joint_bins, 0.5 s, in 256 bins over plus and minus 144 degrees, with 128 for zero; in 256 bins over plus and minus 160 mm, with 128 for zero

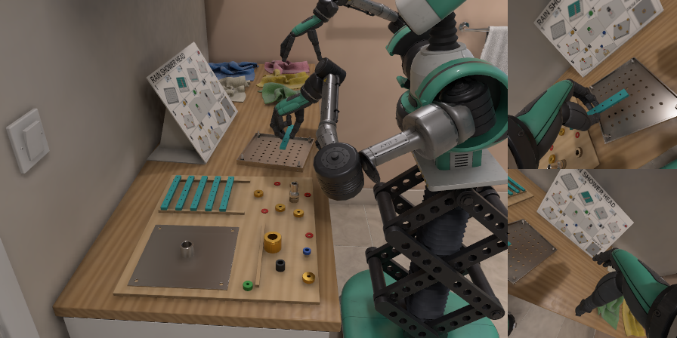R joints 75 99 -35 131 -88 80 -143, 400 -328 238, 0 0 -100, 100 0 0, 96, tips 15 -12 123, 21 106 124, 4 106 125, -13 107 122, -28 104 102. L joints 75 23 -67 123 36 -104 72, 435 -30 100, 4 -1 -100, -99 14 -4, 11, tips 15 -34 124, 23 -61 126, 6 -60 125, -10 -43 56, -22 -42 51. Torso joints 212. Base. Camera 398 1110 625, 10 -87 -49, -99 -10 -3

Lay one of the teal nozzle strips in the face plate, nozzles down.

128 128 128 128 128 128 128 255 128 128 128 128 128 128 128 128 128 128 128 128 128 128 128 125 121 120 125 121 130 132 0 128 128 128 128 128 128 128 128 128 128 128 128 128 128 128 129 128 128 128
